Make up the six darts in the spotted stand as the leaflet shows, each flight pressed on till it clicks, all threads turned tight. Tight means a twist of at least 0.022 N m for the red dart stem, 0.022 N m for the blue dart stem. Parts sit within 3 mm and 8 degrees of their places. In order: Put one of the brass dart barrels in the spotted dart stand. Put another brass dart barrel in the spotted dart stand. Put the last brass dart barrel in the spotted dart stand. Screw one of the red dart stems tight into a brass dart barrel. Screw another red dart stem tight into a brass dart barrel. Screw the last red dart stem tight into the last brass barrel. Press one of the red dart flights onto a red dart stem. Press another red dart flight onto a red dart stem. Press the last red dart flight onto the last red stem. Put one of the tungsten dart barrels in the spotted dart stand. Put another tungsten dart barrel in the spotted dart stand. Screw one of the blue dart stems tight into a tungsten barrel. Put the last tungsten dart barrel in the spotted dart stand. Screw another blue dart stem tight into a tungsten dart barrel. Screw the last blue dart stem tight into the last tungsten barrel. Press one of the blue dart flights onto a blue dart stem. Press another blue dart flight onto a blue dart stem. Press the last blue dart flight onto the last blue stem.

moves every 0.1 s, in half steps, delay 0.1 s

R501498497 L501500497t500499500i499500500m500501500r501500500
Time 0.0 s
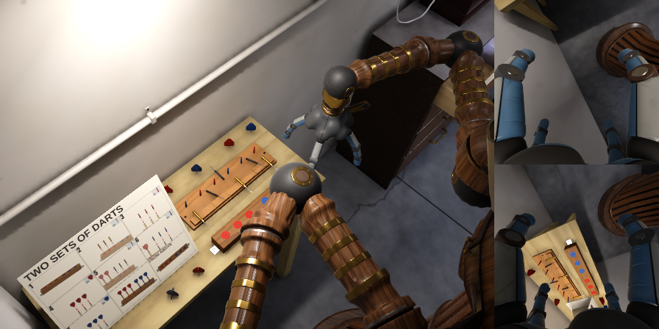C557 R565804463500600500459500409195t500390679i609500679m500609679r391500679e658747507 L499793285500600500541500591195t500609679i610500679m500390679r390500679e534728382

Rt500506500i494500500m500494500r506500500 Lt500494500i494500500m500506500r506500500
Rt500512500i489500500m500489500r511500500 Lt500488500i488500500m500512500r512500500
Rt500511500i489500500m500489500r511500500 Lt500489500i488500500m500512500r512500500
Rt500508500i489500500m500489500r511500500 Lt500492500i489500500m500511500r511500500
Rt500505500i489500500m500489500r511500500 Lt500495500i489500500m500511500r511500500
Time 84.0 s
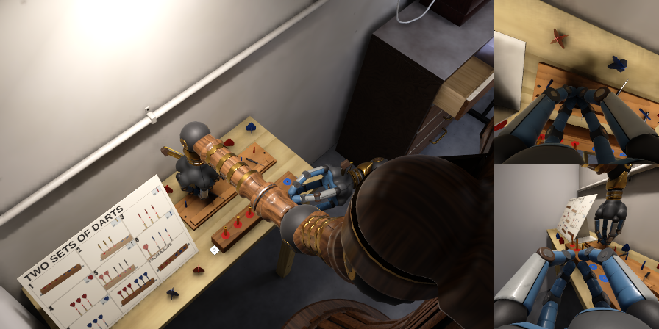C557 R547830434406501465477571566015t500483679i517500679m500517679r483500679e676761410 L475845448500600500466500594003t500511680i512499681m500488681r488500680e541752370

Lt500493496i488501494m500511494r510500495
Lt500490494i485501491m500515491r515500491
Lt500491495i487500493m500513493r512500493
Li488500493
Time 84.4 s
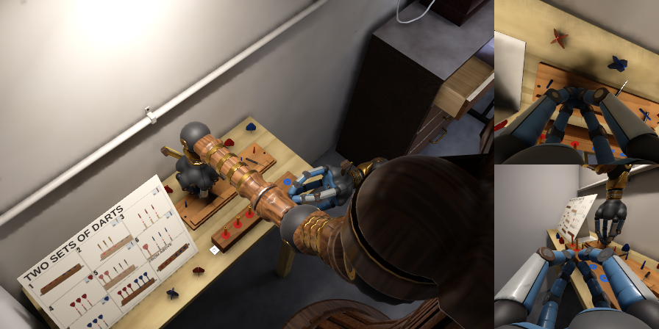C557 R547830434406501465477571566015t500483679i517500679m500517679r483500679e676761410 L475845448500600500466500594000t500509679i509500680m500490680r490500679e541752370

L499490497
L499474497
L511460481500504500500
L527452451500510500500m499513492r513500492
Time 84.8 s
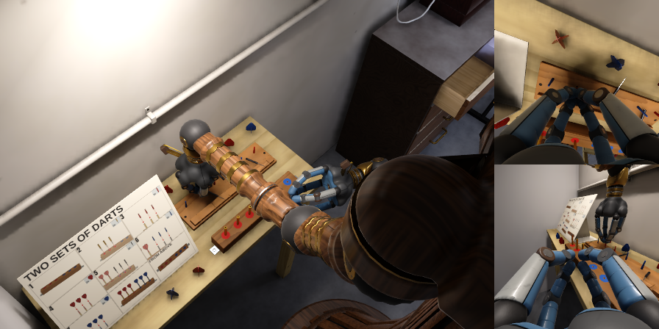C557 R547830434406501465477571566015t500483679i517500679m500517679r483500679e676761410 L476840447500600500467500594000t500509679i509500680m500490680r490500679e543753368

L544450423500514500500t500491495i486500492m499515491r514500492
L554448404500518500500t500490494i484500491m499516490r515500491
L559450397501520498500t500489494i484500490m500517490r516500490
L556452398499520497500
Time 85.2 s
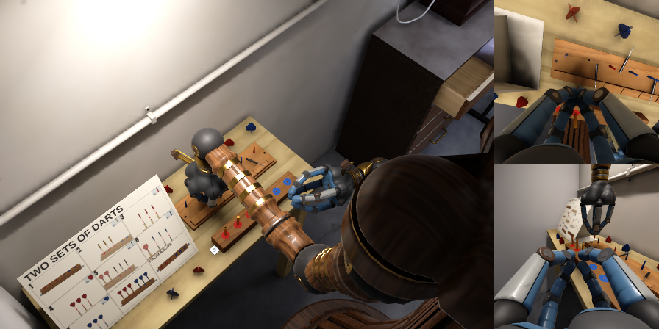C557 R547830434406501465476571566015t500483679i517500679m500517679r483500679e676761410 L487828428498600501479498598000t500509679i509500680m500490679r491500679e550764343

L551456409498518496500
L542464425498514496500
L530480446498510496500
L516502470
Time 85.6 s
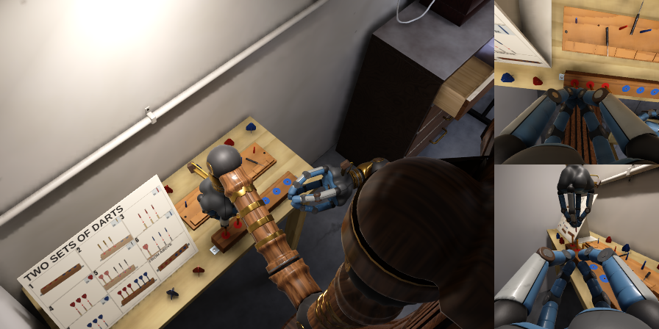C557 R547830434406501465476571566015t500483679i517500679m500517679r483500679e676761410 L495820412499600502490498599000t500509679i509500680m500490680r491500679e549767323

L508512488497502498500
Lt500491495i487500493m499514492r514500492
Lt500492495i489500494m499512493r512500493
hold
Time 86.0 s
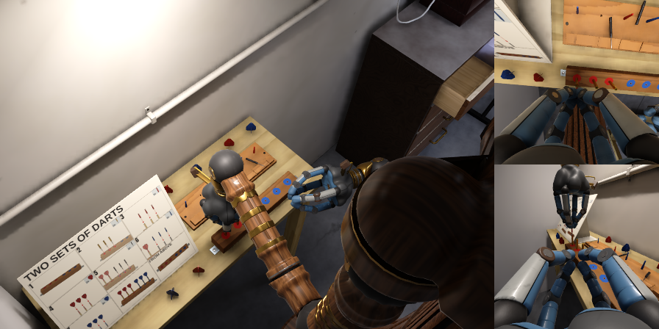C557 R547830434406501465477571566015t500483679i517500679m500517679r483500679e676761410 L496822411500600500491500600000t500509679i509500680m500490680r491500679e549767322

hold
L499504497
L498510499501500498500
L500510500
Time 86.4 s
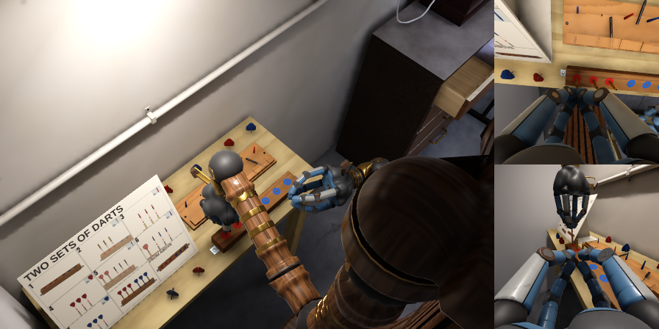C557 R547830434406501465477571567015t500483679i517500679m500517679r483500679e676761410 L496823411500600500491500600000t500509679i509500680m500490680r491500679e549767322

L501508498
L501506496
L501506496
L502504497
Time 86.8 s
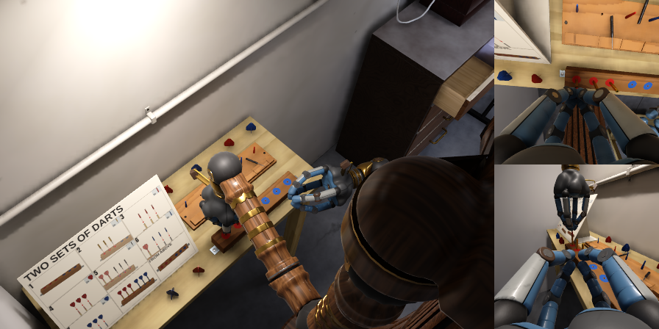C557 R547830434406501465477571567015t500483679i517500679m500517679r483500679e676761410 L496825411500600500491500600000t500509679i509500680m500490680r491500679e549767322

L502504497
L502504497t500491495i486500492m499515491r514500492
Lt500490494i485500491m499516490r515500491
Lt500489494i484500490m499517490r516500490
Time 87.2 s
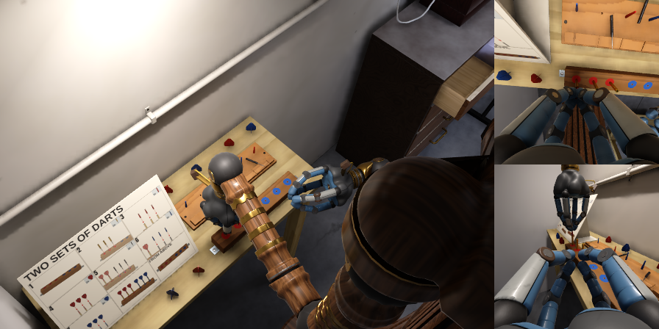C557 R547830434406501465477571567015t500483679i517500679m500517679r483500679e676761410 L497825411500600500491500600000t500509679i509500680m499490679r491500679e549767321

hold
Li484500491
L499496497
L497490498
L497490498
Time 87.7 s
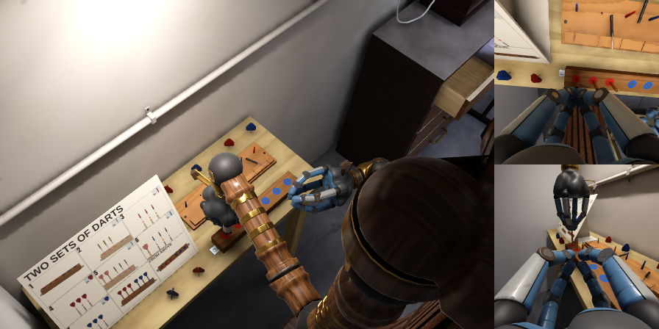C557 R547830434406501465477571567015t500483679i517500679m500517679r483500679e676761410 L497824411500600500491500600000t500509679i509499680m499490680r491500679e549767322

hold
hold
hold
hold
L501500496499500502500
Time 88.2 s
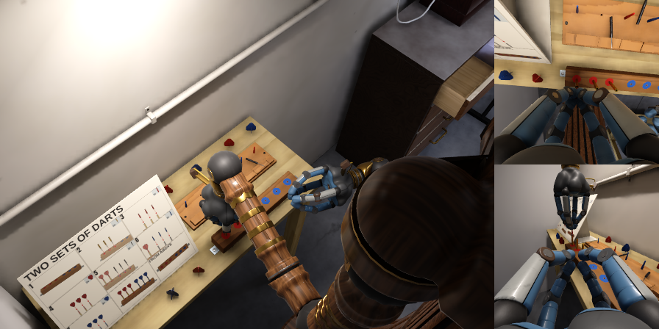C557 R547830434406501465477571567015t500483679i517500679m500517679r483500679e676761410 L496823411500600500491500600000t500509679i509499680m499490680r491500679e549767322

L501502496
L499504497
L499504497
L501504498
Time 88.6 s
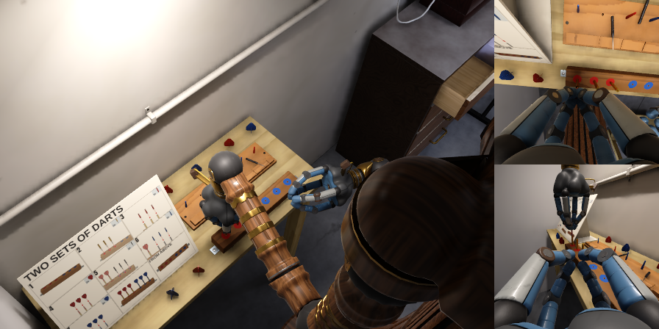C557 R547830434406501465477571567015t500483679i517500679m500517679r483500679e676761410 L496824410500600500491500600000t500509679i509499680m499490680r491500679e549767322

L503504499
L503504499
hold
hold
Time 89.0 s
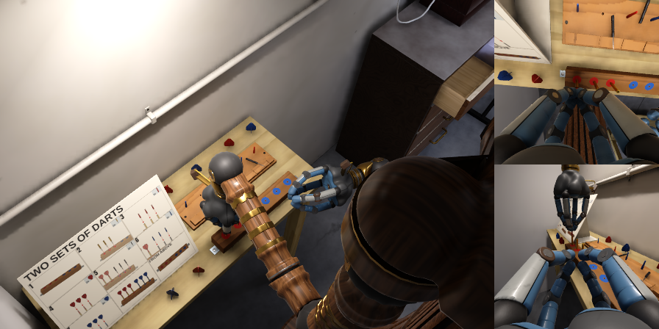C557 R547830434406501465477571567015t500483679i517500679m500517679r483500679e676761410 L496825411500600500491500600000t500509679i509499680m499490680r491500679e549767322

L501504498
L501508498500506500500
L501508496500540500500
L501508496500578500500
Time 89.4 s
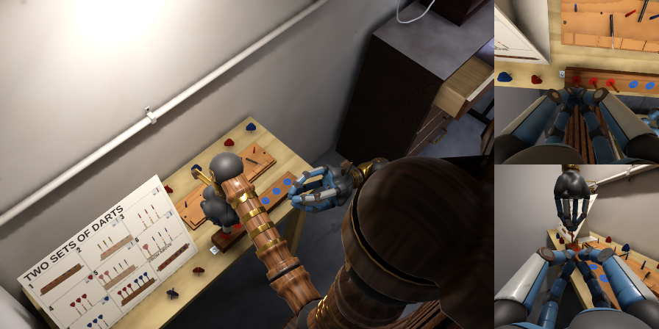C557 R547830434406501465477571567015t500483679i517500679m500517679r483500679e676761410 L497826411499600500503500600000t500509679i509499680m499490680r491500679e549767322

L499508497500594500500
L499508497500596500500
L501508496500596500500
L501508496500596500500
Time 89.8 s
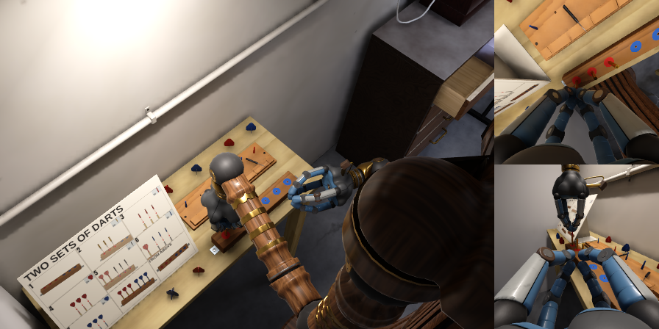C557 R547830434406501465477571567015t500483679i517500679m500517679r483500679e676761410 L496826411499600500568500573000t500509679i509499680m499490680r491500679e549767321

L501508496498596499500
L501508496498598499500
L501508496500598500500
L499508494500596500500
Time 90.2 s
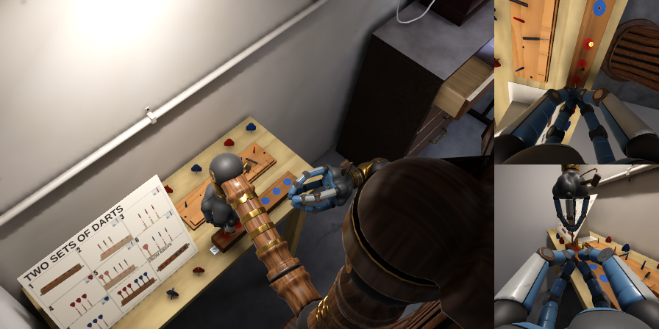C557 R547830434406501465477571567015t500483679i517500679m500517679r483500679e676761410 L497826411500600501600500509000t500509679i509499680m499490680r491500679e549767321

L499508494498596499500
L501508496498596499500
L501508496500596500500t499489494r515499491
L501508496500596500500
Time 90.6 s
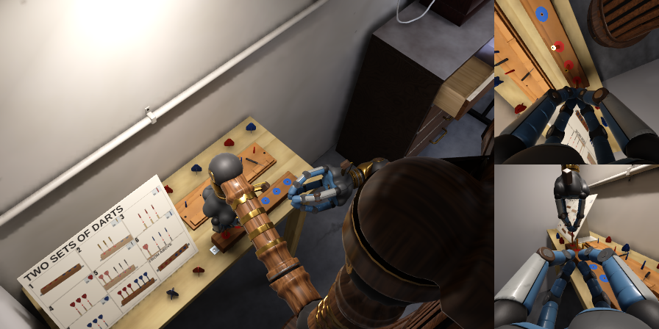C557 R547830434406501465477571567015t500483679i517500679m500517679r483500679e676761410 L497826411500600501580500440000t500508679i509499680m499490680r491500679e549767321

L501508496498596499500
L501508496497596501500
L499508497499596502500
L498508496500596500500
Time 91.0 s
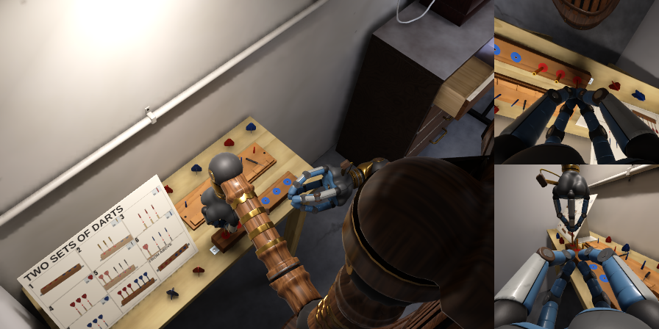C557 R547830434406501465477571567015t500483679i517500679m500517679r483500679e676761410 L497826411500600500520500402000t500508679i509499680m499490680r491500679e549767322

L499508494500596500500
L501508496500598500500
L501508496500598500500
L501508496499596502500
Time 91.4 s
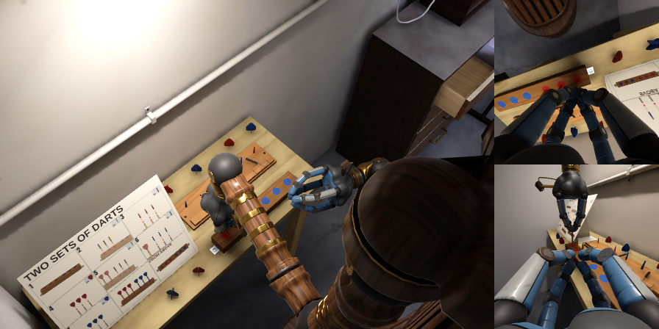C557 R547830434406501465477571567015t500483679i517500679m500517679r483500679e676761410 L497826411501600500449501414000t500508679i509499680m499490680r491500679e549767322

L501508496499596502500
L501508496500596500500
L501508496500596500500
L501508496499596502500
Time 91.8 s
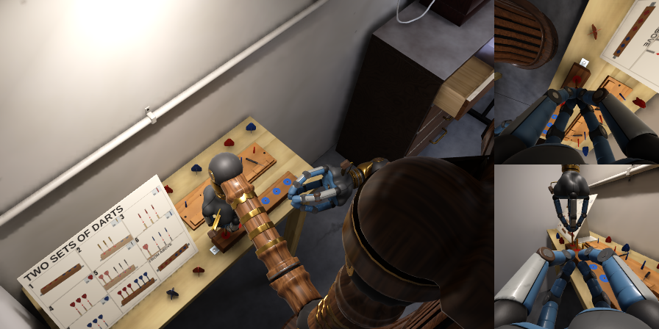C557 R547830434406501465477571567015t500483679i517500679m500517679r483500679e676761410 L497826411500600500405500469000t500508679i509499680m499490680r491500679e549767322

L501508496499596502500t499489494i484501491m500517490
L501508496500596500500t499489494r515499491
L501508496500596500500t499489494
L501508496500596500500t499489494
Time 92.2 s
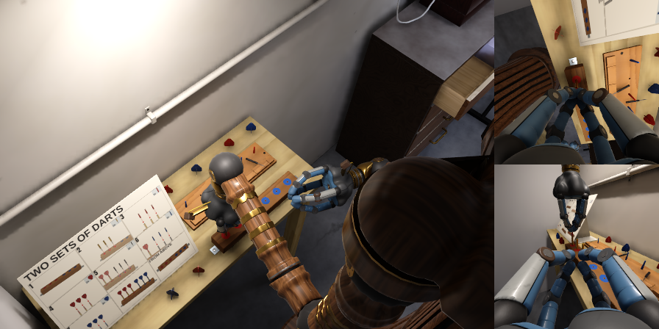C557 R547830434406501465477571567015t500483679i517500679m500517679r483500679e676761410 L497826411500600500408500540000t500508679i509499680m499490680r491500679e549767322

L501508496500594500500t499489494
L499508494500564500500t499489493
L499508494500526500500t499489493
Lt499489494
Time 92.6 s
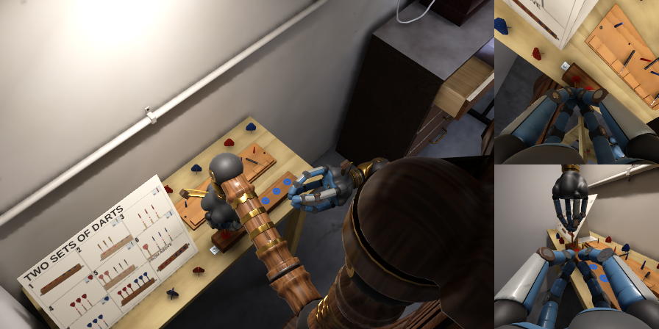C557 R547830434406501465477571567015t500483679i517500679m500517679r483500679e676761410 L496826411500600500437500577000t500508679i509499680m499490680r491500679e550767322

Lt499489494
Lt499489494
L501502496t499489494
L501496496500498500500t499489493i485501491
L499496497500468500500t499489493
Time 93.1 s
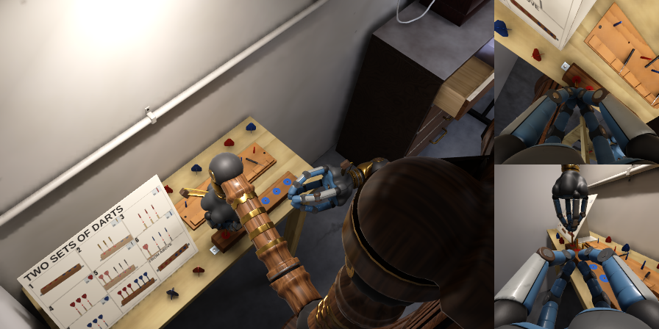C557 R547830434406501465477571567015t500483679i517500679m500517679r483500679e676761410 L497825411500600500436500577000t500508679i509499680m499490680r491500679e550767322

L501496498500430500500t499490494i486501492m500516491r514499492
L501498498500412500500t499490494i485501491m500517490r515499491
L501498498500408500500t498489493m500518489r516499490
L501498498500406500500t498489494
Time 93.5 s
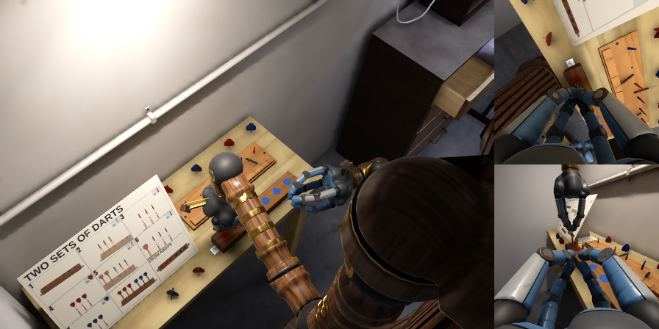C557 R547830434406501465477571567015t500483679i517500679m500517679r483500679e676761410 L497825411500600500404500527000t500508679i509500680m499490680r491500679e550767322

L499498497500406500500t498489493
L499500497500408500500t498489494
L499500497500408500500t498489493
L501500498500408500500t498489494
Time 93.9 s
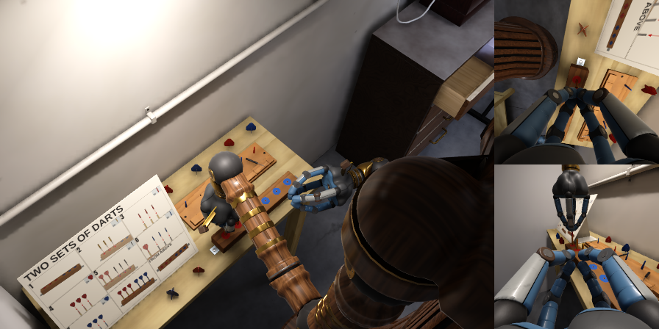C557 R547830434406501465477571567015t500483679i517500679m500517679r483500679e676761410 L496825411500600499410500457000t500509679i509500680m500490680r491500679e550767322

L502498497500408500500t498489493
L502498497500406500500t498489494
L499500497500406500500t498489494
L499500497500408500500t498489494i485500491
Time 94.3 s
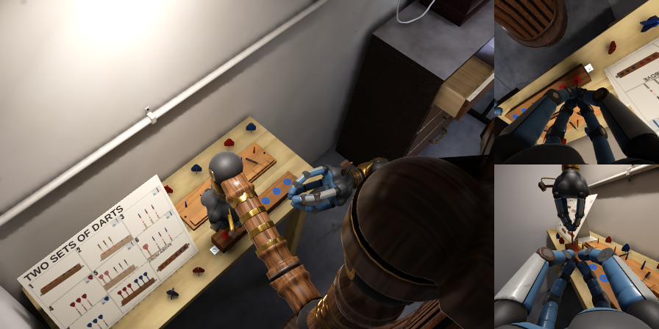C557 R547830434406501465477571567015t500483679i517500679m500517679r483500679e676761410 L497825411500600499460499408000t500509679i509500680m500490680r491500679e550767322

L499498497500408500500t498489493r516500491
L499498497500406500500t498489493
L501498498502406501500t498489493r516500490
L501500498502408501500t498489494
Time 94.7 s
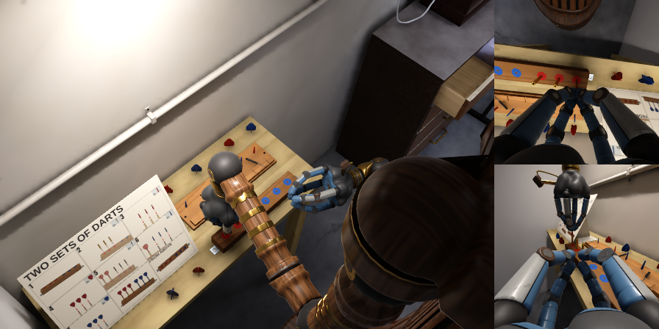C557 R547830434406501465477571567015t500483679i517500679m500517679r483500679e676761410 L496825411500600500530500405000t500509679i509499680m500490680r491500679e550767322

L499500497501408498500t498489494
L499498497501406498500t498489494
L499498497500406500500t498489493
L502500497500408500500t498489493
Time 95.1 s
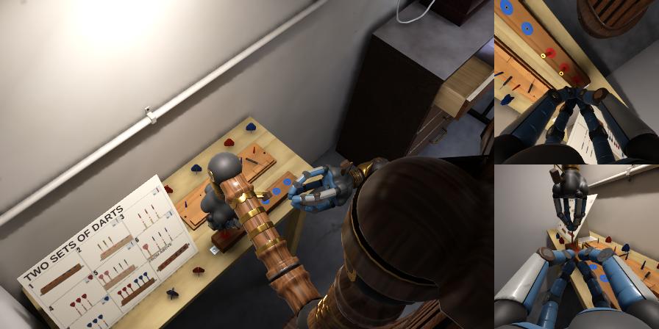C557 R547830434406501465477571567015t500483679i517500679m500517679r483500679e676761410 L496825411500600500585500448000t500509679i509499680m500490680r491500679e550767322

L502500497500408500500t498489493
L499498497500406500500t498489494
L499498497502406501500t498489494
L501498498502408501500t498489494
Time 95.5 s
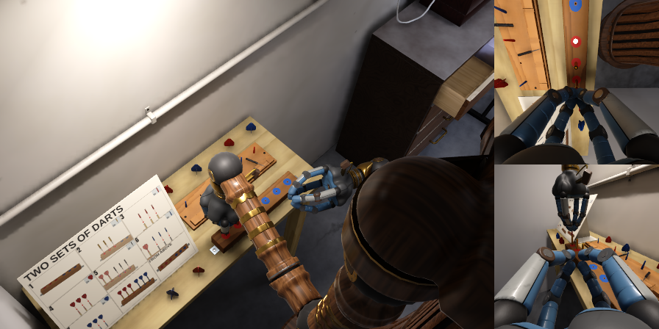C557 R547830434406501465477571567015t500483679i517500679m500517679r483500679e676761410 L496825411500600500599500516000t500509679i509499680m500490680r491500679e550767322

L501500498500408500500t498489493
L501500498500406500500t498489493
L501498498500406500500t498489493
L501498496502408501500t498489494
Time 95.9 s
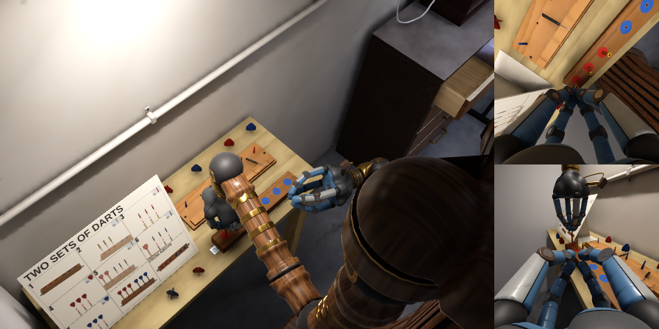C557 R547830434406501465477571567015t500483679i517500679m500517679r483500679e676761410 L497825411500600500564500577000t500509679i509499680m500490680r491500679e550767322

L501498496502408501500t498489494
L499500497501406498500t498489494
L501500498501406498500t498489493
L501502498500422500500t498489493m499518489
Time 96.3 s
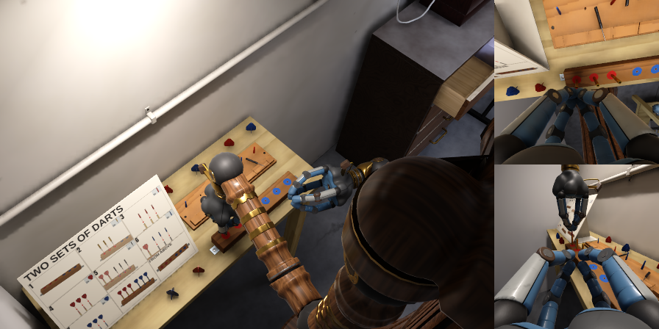C557 R547830434406501465477571567015t500483679i517500679m500517679r483500679e676761410 L497825411500600500490500600000t500509679i509499680m500490680r491500679e550767322

L501506498500460500500t498489494
L501510498500504500500t498489494
L501508496500550500500t498489494
L501508496500582500500t498489493
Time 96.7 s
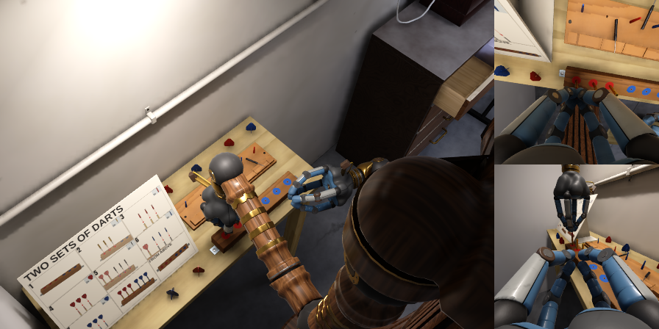C557 R547830434406501465477571567015t500483679i517500679m500517679r483500679e676761410 L497826411500600500496500600000t500509679i509499680m499490679r491500679e550767322

L501508496500596500500t498489493
L501508496500598500500t498489493r515499491
L501508496500596500500t498489494i486501491
L501508496500594500500t498489494
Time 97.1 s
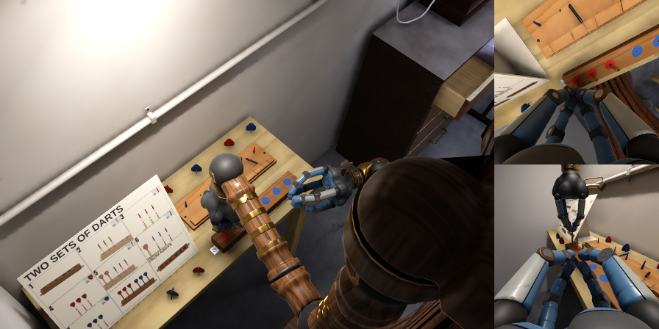C557 R547830434406501465477571567015t500483679i517500679m500517679r483500679e676761410 L497826411500600501562500578000t500509679i509499680m499490679r491500679e550767322

L501508496500596500500t498489494i486501492m500518489
L501508496498596499500t498489494
L501508496498596499500t498489494
L501508496500596500500t498489493
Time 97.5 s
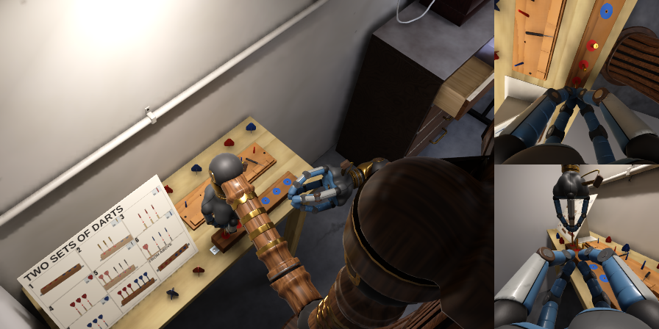C557 R547830434406501465477571567015t500483679i517500679m500517679r483500679e676761410 L497826411500600500598500518000t500509679i509500680m499491679r491500679e550767322

L501508496500596500500t498489493
L501508496500596500500t498489493
L501508496500596500500t498489494
L501506496499596502500t498489494
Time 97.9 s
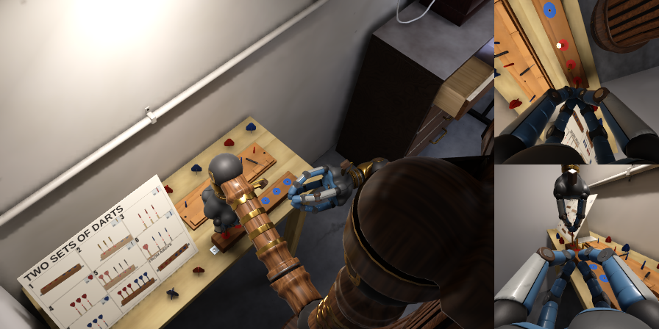C557 R547830434406501465477571567015t500483679i517500679m500517679r483500679e676761410 L497826411500600501586500449000t500509679i509500680m499491679r491500679e550767322

L501506496497594501500t498489494
L501508496498594499500t498489494
L501508496500596500500t498489494
L501508496500596500500t498489493
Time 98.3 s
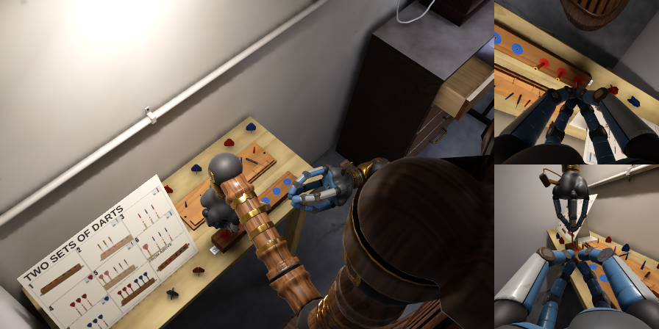C557 R547830434406501465477571567015t500483679i517500679m500517679r483500679e676761410 L497826411500600501532500405000t500509679i509500680m499491679r491500679e550767322

L500508493500596500500t498489493
L499508494500596500500t498489493
L501508496499596502500t498489494
L501508496499596502500t498489494
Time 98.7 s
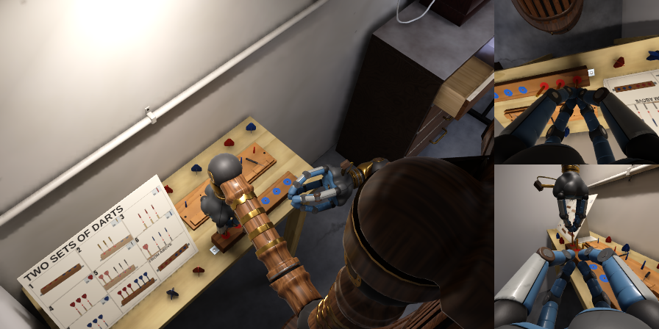C557 R547830434406501465477571567015t500483679i517500679m500517679r483500679e676761410 L496826411500600500462501407000t500509679i509500680m499491679r491500679e550767322

L501506496497596501500t498489494
L501508496498596499500t498489494m500517489
L501508496500596500500t498489493i486500492
L502508494500594500500t498489494
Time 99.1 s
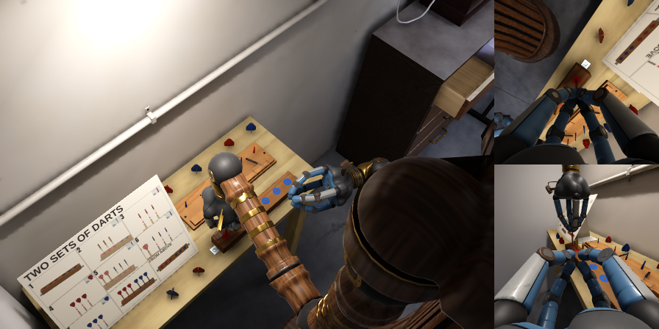C557 R547830434406501465477571567015t500483679i517500679m500517679r483500679e676761410 L496826411500600500411500455000t500509679i509500680m499491679r491500679e550767322

L502508494500594500500t498489494
L501506496500596500500t498489494
L501508496500596500500t498489493
L501508496500596500500t498489493
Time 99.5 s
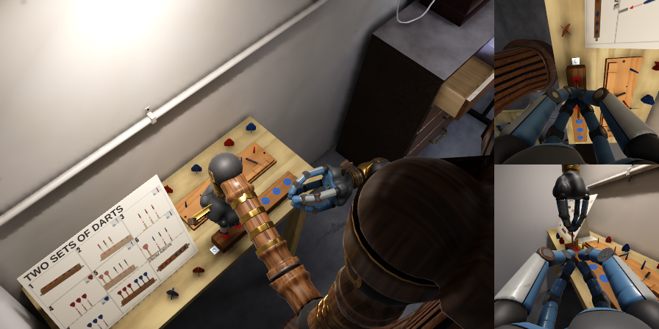C557 R547830434406501465477571567015t500483679i517500679m500517679r483500679e676761410 L496826411500600500403500524000t500509679i509500680m499490679r491500679e550767322

L501506496500596500500t498489494
L501506496500594500500t498489494
L501508496500564500500t498489494
L501508496500526500500t498489493
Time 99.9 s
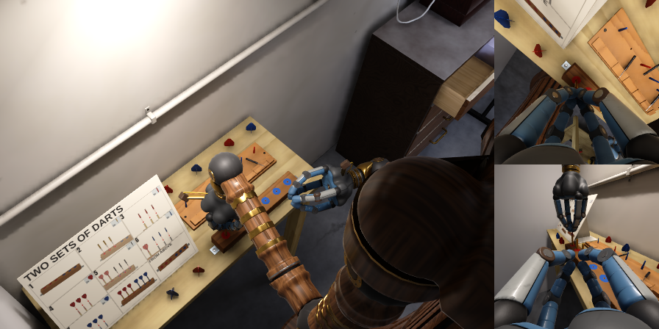C557 R547830434406501465477571567015t500483679i517500679m500517679r483500679e676761410 L496826411500600500435500576000t500509679i509500680m499491679r491500679e550767322

Lt498489493m500517490
Lt498489493
L502506494t498489494
L502502494t498489494
